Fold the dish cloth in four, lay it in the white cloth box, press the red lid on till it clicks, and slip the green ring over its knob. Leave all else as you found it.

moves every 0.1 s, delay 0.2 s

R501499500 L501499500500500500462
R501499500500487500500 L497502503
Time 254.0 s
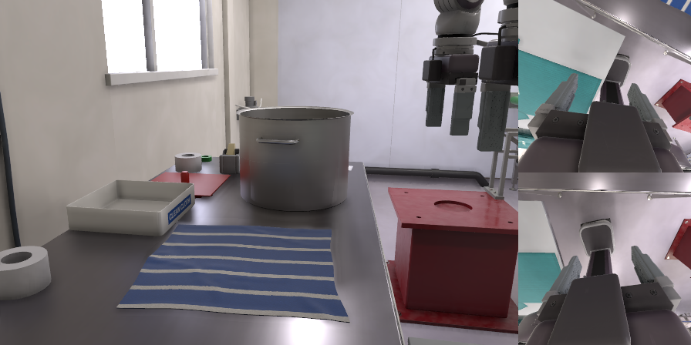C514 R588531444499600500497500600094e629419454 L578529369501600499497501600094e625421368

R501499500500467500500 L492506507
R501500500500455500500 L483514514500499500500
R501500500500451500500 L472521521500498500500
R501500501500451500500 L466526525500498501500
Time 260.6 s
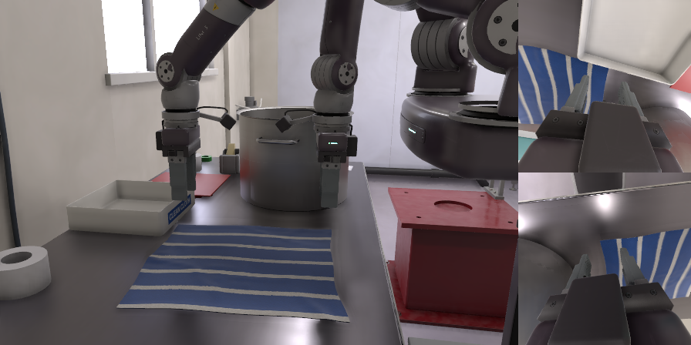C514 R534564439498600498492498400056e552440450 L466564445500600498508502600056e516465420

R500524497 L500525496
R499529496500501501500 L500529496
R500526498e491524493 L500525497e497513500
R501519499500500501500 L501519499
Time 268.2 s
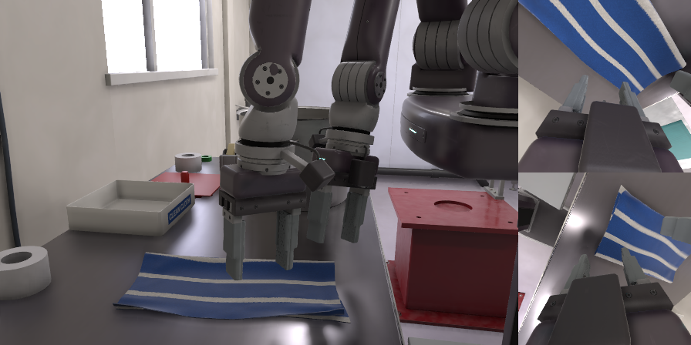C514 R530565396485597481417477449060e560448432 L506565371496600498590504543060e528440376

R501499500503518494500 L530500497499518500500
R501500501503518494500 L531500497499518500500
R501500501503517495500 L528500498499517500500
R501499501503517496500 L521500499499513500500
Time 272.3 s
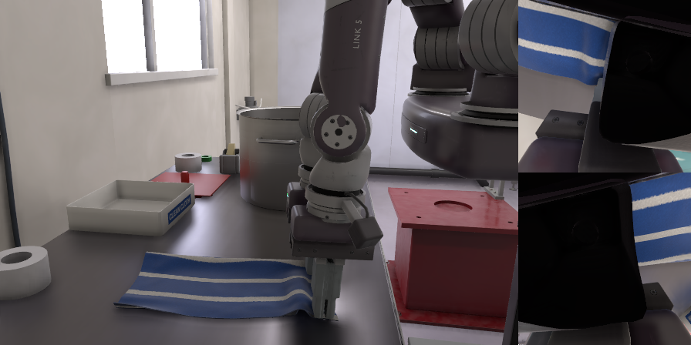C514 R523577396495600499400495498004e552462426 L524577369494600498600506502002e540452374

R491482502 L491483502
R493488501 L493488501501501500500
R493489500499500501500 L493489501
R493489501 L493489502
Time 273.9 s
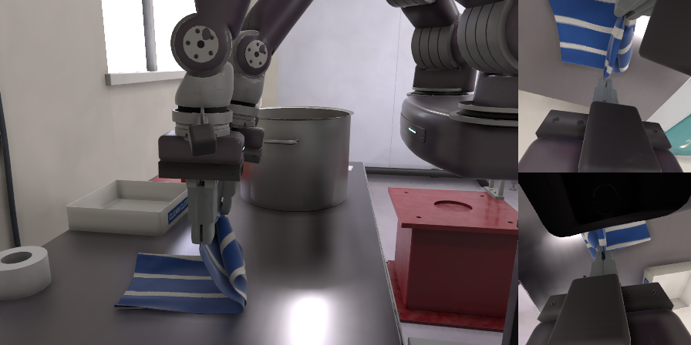C514 R486556401483598488402484507004e541457439 L484557373497600499600503495002e521439378

R478526504499501503500 L476526504
R483524503 L482525503500501502500
R488521502500501502500 L487523502
R492517501 L492519501
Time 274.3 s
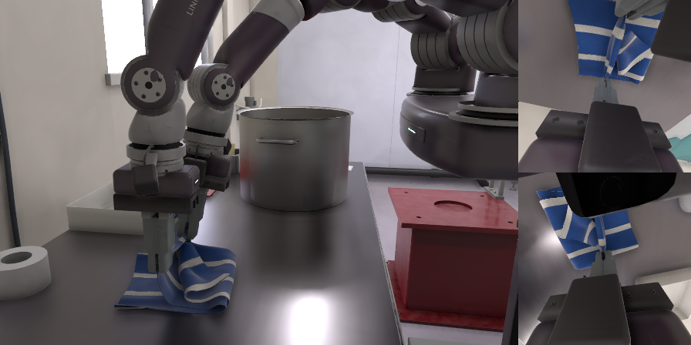C514 R473566402479597487402480509004e534471439 L471568374498600499600502492002e512452379

R495513501 L496514501
R499507501 L499507501500500500500
L500501501
hold
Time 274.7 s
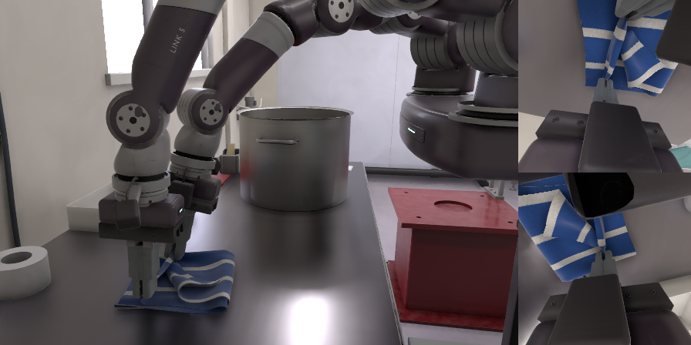C514 R468574402478597487403479510004e531480439 L466576375496600500600504492002e508461379

hold
R501499501
R501499501500500500514 L501499501500500500514
R500499501500500500512 L501499501500500500512
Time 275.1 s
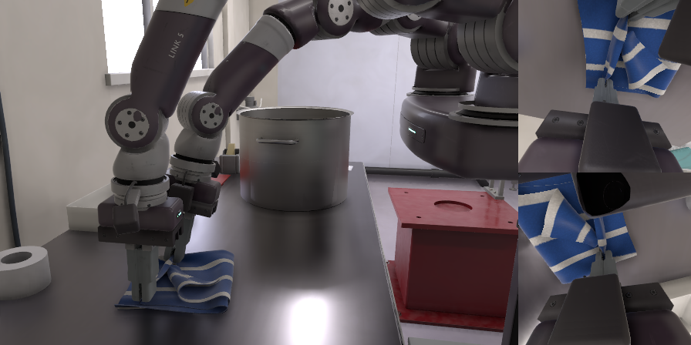C514 R469575402477597487403479510004e531480439 L466577375496600500600503492002e507462379

R498499501 L500499501
R497499501 L499499501
R497499502 L499499501
R496498502 L497498501
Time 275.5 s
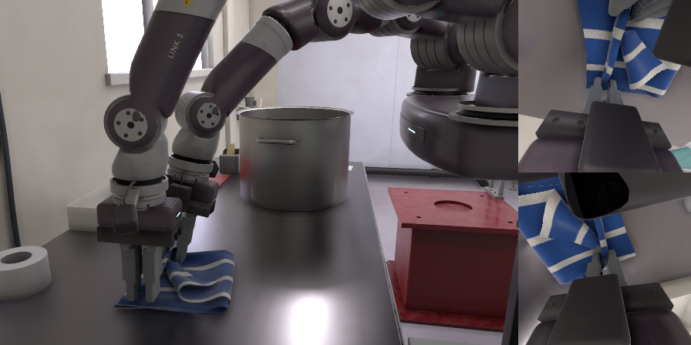C514 R467575402478597487403479510016e531481439 L466577375497600500600503492014e507462379

R494497501 L495497501
R492496501 L493495501
R490493502 L491492502
R494484503 L495484503
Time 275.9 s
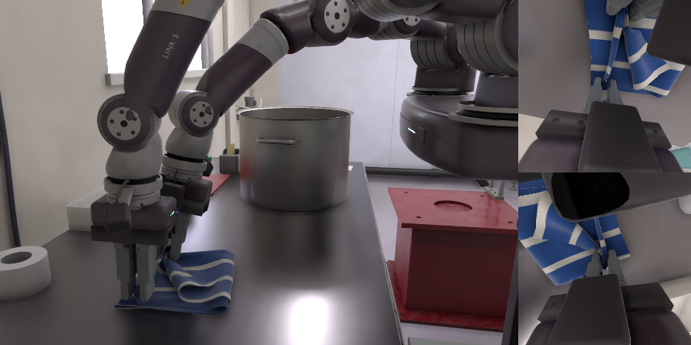C514 R465574403478597487403479510016e530483440 L464576375497600500600503492014e507463379

R501474504500500499540 L503474504500499500486
R514473510501500497540 L518475507500494500500
R528482517503500495540 L535485513500488499500
R535490521504500493515 L545494516500485499500
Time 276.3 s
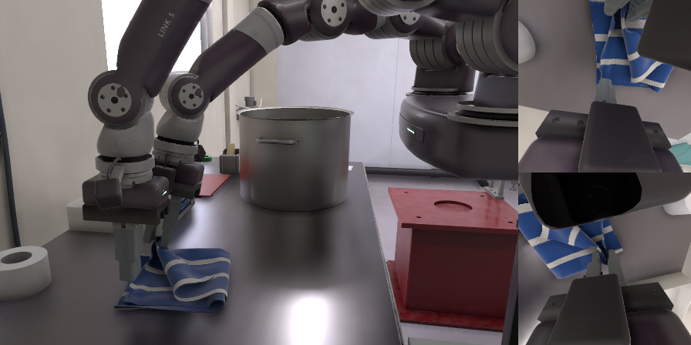C514 R463567404479597487403480510031e529481441 L462569376496600500600504493000e509459380

R537495522505500492500 L547499517501485498500
R537498522505500491500 L547502517501485498500
R536499521505500492500 L545503516500485498500
R529499518504500493500 L537502513500488498500
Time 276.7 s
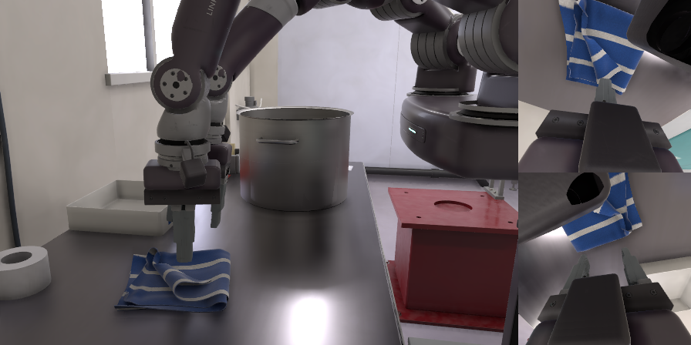C514 R477563413488599493401489509062e533467443 L481567383498600500599502515000e514448384

R520499512503500495500 L526501510501492499500
R512499507 L515500506501496499500
hold
hold
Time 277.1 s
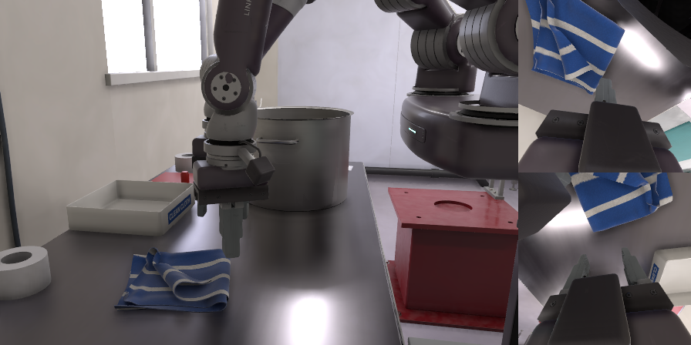C514 R488563419496600498400496509062e536461445 L495568388499600500595501531000e517444388

hold
R501502496499499501460
R500504489498497504460
R499508480496494508460 L500501499500503500500
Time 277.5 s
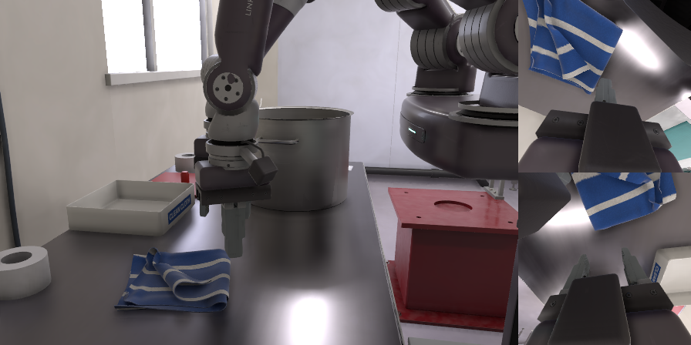C514 R488563419497600498400497509056e536460445 L495568388500600500595500531000e518444388

R499512473494493510500 L498503496500507500500
R499514473494493510500 L496505493499511500500
R498515479495494508500 L494507492499516500500
R499515487497496505500 L493508491500518500500
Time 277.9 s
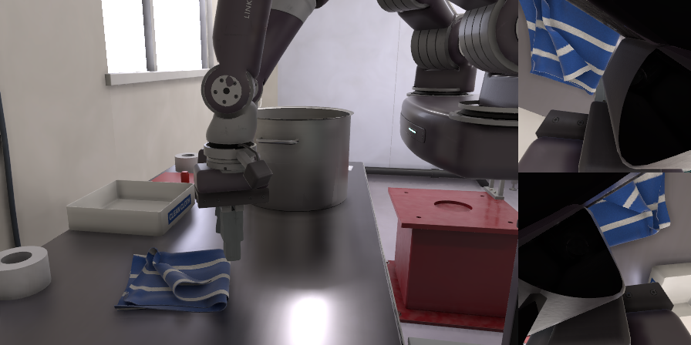C514 R487568409486599491401486501000e537462441 L494569387500600500597500524000e517445387

R501516495498498503500 L492508490500518501500
R501515499 L493507490500518501500
R501512500 L493507492499516500500
R502507501 L494509495499511500500
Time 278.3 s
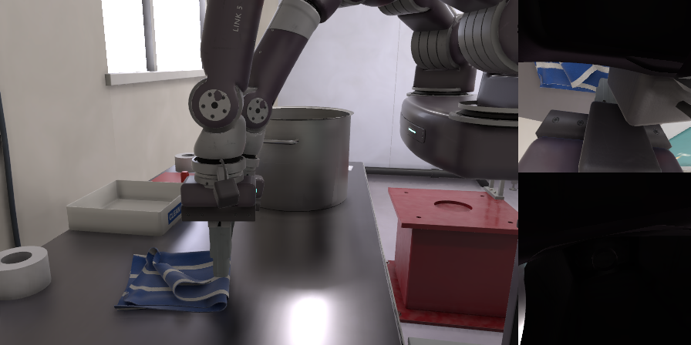C514 R487575404480597487402480496000e537468438 L491573382500600500600500497000e514449384

L494511497500506501500
L492509500500501501500
L489506501500498500500
L486502503500496500500
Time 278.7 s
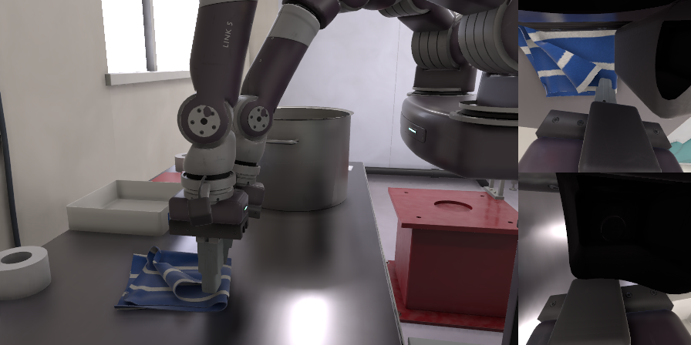C514 R487577404480597486402479496000e537470438 L487577380500600500599500483000e511453382

L484500503500496501500
L484499502500496501500
L484498502500495500500
L483498502500494500500
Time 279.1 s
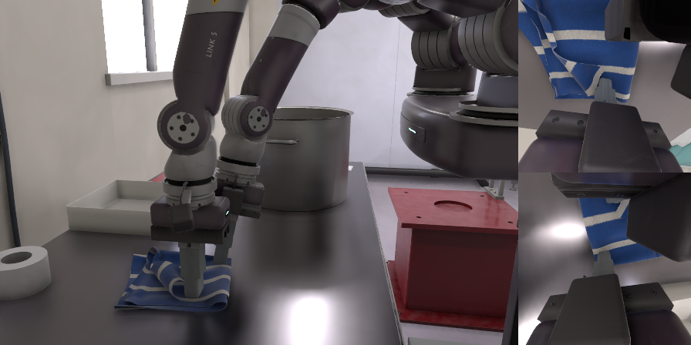C514 R487577404480597486402479496000e537470438 L481579381500600500599500488000e509457382

L482499501500493501500
L482499499500492501500
L481498498500491500500
L481499498500491500500
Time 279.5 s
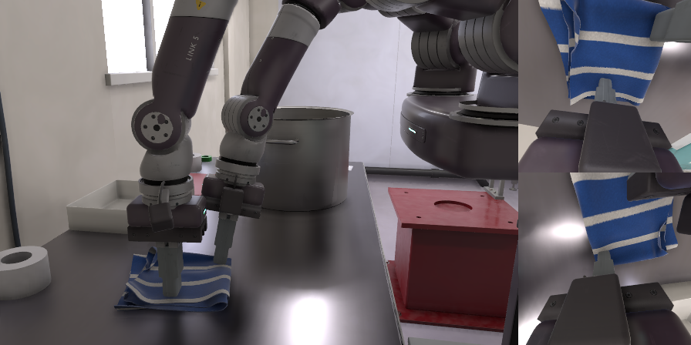C514 R487577404480597486402479496000e537470438 L473579381500600500600500498000e508460383

L481499498500491501500
L481498497500492501500
L481498497500493500500
L480498496500494500500
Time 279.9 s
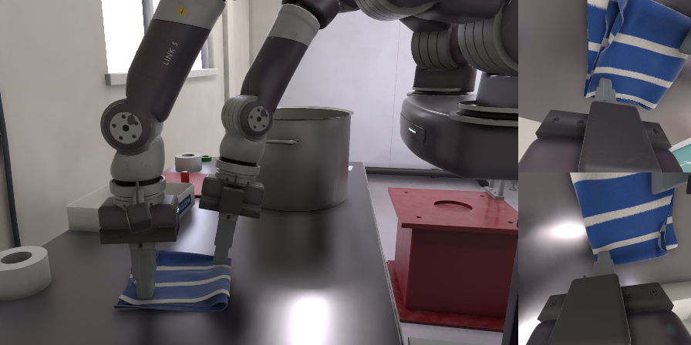C514 R487577404480597486402479496000e537470438 L464578379500600500599500511000e506464382

L479496496500495501500
L482487497500497501500
L485478498
L489476498500499500500
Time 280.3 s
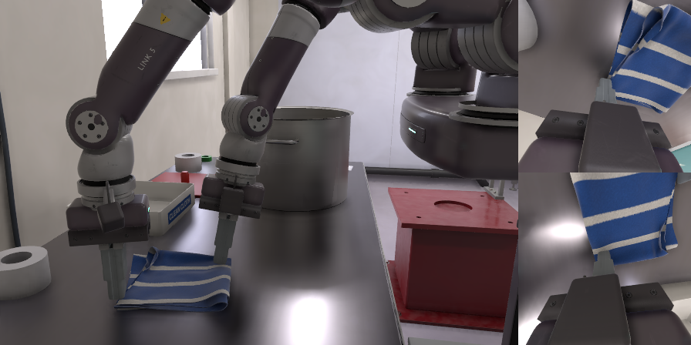C514 R487577404480597486402479496000e537470438 L455577377500600500598500520000e504470381

L493480499
L496488500
hold
L501499501
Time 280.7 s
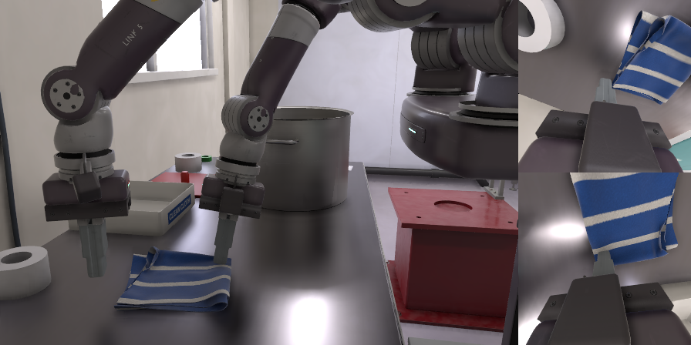C514 R487577404480597486402479496000e537470438 L450568376500600500598500521000e505468380

hold
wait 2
R501494501 L509498500500501501540
R501486501501500499540 L518498500500502501540
R502477500501500498540 L532497500499503501540
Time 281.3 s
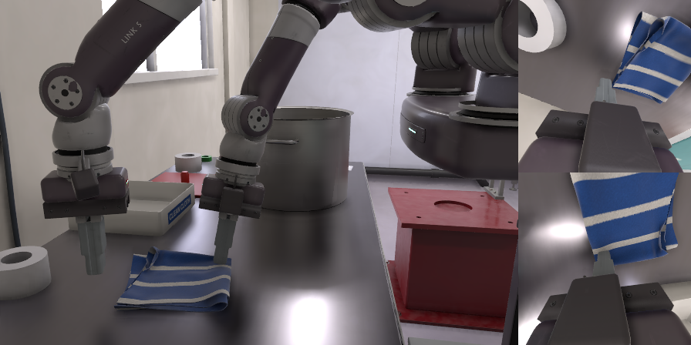C514 R487577404480597486402479496000e537470438 L450568376500600500598500521000e505468380

R503473500503500496540 L544496499499504501522
R503478500505499492522 L550495499500505501500
R504488499507499489500 L552496498500505501500
R503494499507499490500 L550497498499505500500
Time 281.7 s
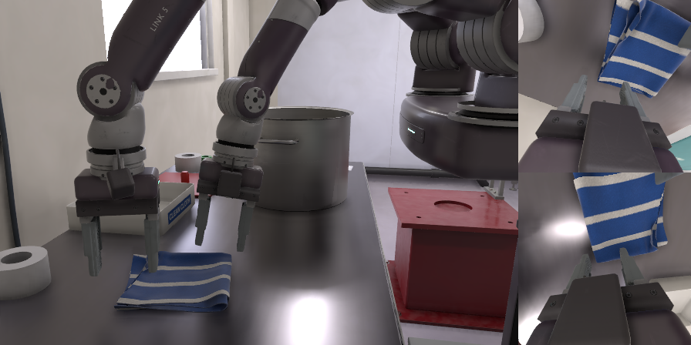C514 R487569404483598489402482496059e538464438 L463568376498600500599502516062e509457380

R502496500505499493500 L547497499499505500500
L536497500
L524498500500502500500
L513499500
